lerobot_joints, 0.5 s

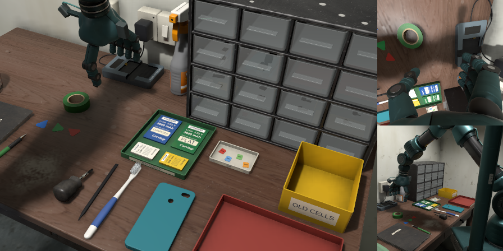R joints -47 38 95 0 36 5, 462 468 104, 13 13 -98, 74 65 18, 88, tips 0 -55 144, 35 52 147, 12 52 147, -12 52 147, -35 52 147. Camera 355 -341 598, 27 72 -65, 94 -33 2
{"j1.pos": -46.6, "j2.pos": 37.6, "j3.pos": 95.5, "j4.pos": -0.1, "j5.pos": 36.3, "j6.pos": 5.4, "grip.pos": 70, "thumb_x.pos": 0.0, "thumb_y.pos": -54.8, "thumb_z.pos": 144.4, "index_x.pos": 34.5, "index_y.pos": 51.8, "index_z.pos": 146.7, "middle_x.pos": 11.5, "middle_y.pos": 51.8, "middle_z.pos": 146.7, "ring_x.pos": -11.5, "ring_y.pos": 51.8, "ring_z.pos": 146.7, "little_x.pos": -34.5, "little_y.pos": 51.8, "little_z.pos": 146.7}

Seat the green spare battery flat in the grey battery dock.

{"j1.pos": -46.9, "j2.pos": 50.6, "j3.pos": 73.7, "j4.pos": -0.2, "j5.pos": 58.0, "j6.pos": -0.3, "grip.pos": 70, "thumb_x.pos": 0.0, "thumb_y.pos": -54.9, "thumb_z.pos": 144.3, "index_x.pos": 34.5, "index_y.pos": 51.9, "index_z.pos": 146.8, "middle_x.pos": 11.5, "middle_y.pos": 51.9, "middle_z.pos": 146.8, "ring_x.pos": -11.5, "ring_y.pos": 51.9, "ring_z.pos": 146.8, "little_x.pos": -34.5, "little_y.pos": 51.9, "little_z.pos": 146.8}
